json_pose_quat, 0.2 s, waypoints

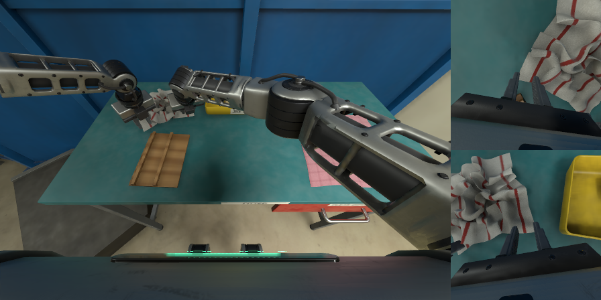R 595 150 897, 51 19 -84, 35 -94 0, 31. L 525 309 890, 18 18 -97, 71 -70 -1, 27. Base. Head 0 55. Camera 112 0 1300, 57 0 -82, 0 -100 0
{"right": {"position": [0.595, 0.150, 0.897], "rotation": [0.049, -0.944, -0.171, -0.277], "gripper": 0.031}, "left": {"position": [0.525, 0.309, 0.890], "rotation": [0.052, -0.915, -0.382, -0.117], "gripper": 0.027}, "base": [0.000, 0.000, 0.000], "head": [-0.001, 0.960]}

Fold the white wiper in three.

{"right": {"position": [0.599, 0.153, 0.881], "rotation": [0.049, -0.944, -0.172, -0.278]}, "left": {"position": [0.526, 0.310, 0.878], "rotation": [0.052, -0.915, -0.382, -0.119]}, "base": [0.000, 0.000, -0.001]}
